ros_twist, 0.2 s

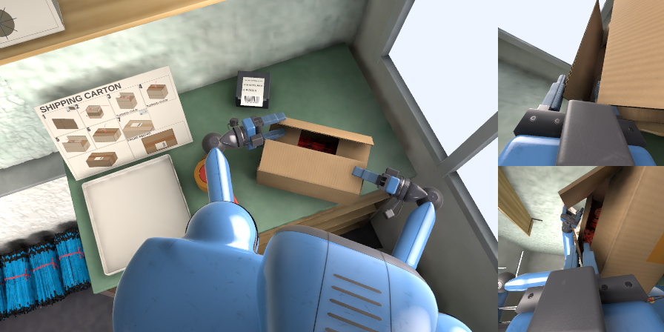R 522 17 158, -5 100 -8, 41 -5 -91, 12. L 547 292 175, 74 -67 -5, -26 -21 -94, 57. Base. Camera -58 82 1416, 32 17 -93, 47 -88 0

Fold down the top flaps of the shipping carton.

right_twist: {linear: {x: 0.000, y: -0.002, z: -0.002}, angular: {x: 0.01, y: 0.00, z: -0.01}}
right_gripper: {position: 0.007}
left_twist: {linear: {x: 0.002, y: -0.002, z: -0.001}, angular: {x: -0.01, y: -0.01, z: -0.01}}
left_gripper: {position: 0.021}
cmd_vel: {linear: {x: 0.002, y: 0.000}, angular: {z: 0.01}}
